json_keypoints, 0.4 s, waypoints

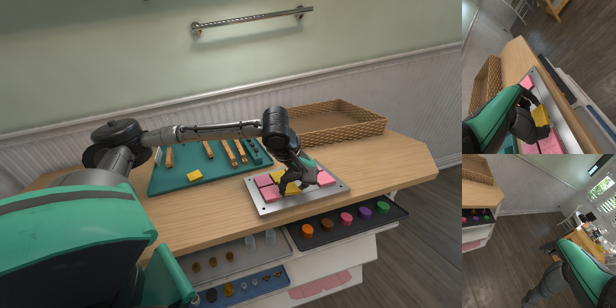R 444 -358 293, 0 0 -100, 100 0 0, 96, tips 15 -12 123, 21 106 124, 4 106 125, -13 107 122, -28 104 102. L 463 242 43, -8 28 -96, -88 43 20, 27, tips 16 -18 124, 15 -76 125, 6 -45 63, -10 -43 56, -22 -42 51. Base. Head 48 25. Camera 148 69 395, 51 68 -54, 73 -66 -14
{"right": {"points": [443.5, -358.8, 413.1, 385.6, -358.3, 293.1, 501.6, -358.2, 293.1], "thumb": [15.0, -12.0, 123.1], "index": [21.1, 105.7, 124.2], "middle": [4.0, 106.3, 125.3], "ring": [-12.5, 106.7, 121.6], "little": [-28.1, 104.4, 102.2]}, "left": {"points": [471.6, 208.2, 157.9, 441.6, 252.1, 47.7, 483.4, 231.8, 38.4], "thumb": [15.7, -18.1, 124.2], "index": [15.0, -76.2, 125.4], "middle": [6.4, -44.6, 62.7], "ring": [-9.8, -42.8, 56.0], "little": [-21.7, -41.7, 50.5]}, "base": [0.0, 0.0, 0.000], "head": [0.845, 0.444]}

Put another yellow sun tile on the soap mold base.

{"right": {"points": [443.6, -358.6, 413.1, 385.7, -358.2, 293.1, 501.7, -358.1, 293.1]}, "left": {"points": [471.7, 208.2, 157.9, 439.5, 253.2, 48.2, 485.7, 230.8, 38.0], "thumb": [15.5, -14.0, 124.4], "index": [14.9, -80.5, 125.6], "middle": [6.4, -44.6, 62.6], "ring": [-10.0, -42.6, 55.9], "little": [-21.0, -40.9, 51.1]}, "base": [0.1, 0.0, 0.000], "head": [0.844, 0.445]}
